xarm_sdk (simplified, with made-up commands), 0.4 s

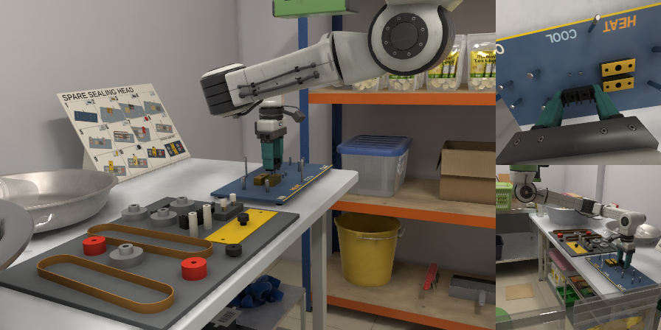R 747 -372 56, 0 0 -100, -1 100 0, 55. Base. Camera 206 779 348, 46 -86 -23, -88 -47 -4
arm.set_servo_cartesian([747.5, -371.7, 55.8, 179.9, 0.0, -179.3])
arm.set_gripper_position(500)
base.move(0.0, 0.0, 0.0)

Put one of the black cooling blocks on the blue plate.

arm.set_servo_cartesian([746.8, -372.0, 47.3, 179.8, 0.0, -179.3])
arm.set_gripper_position(411)
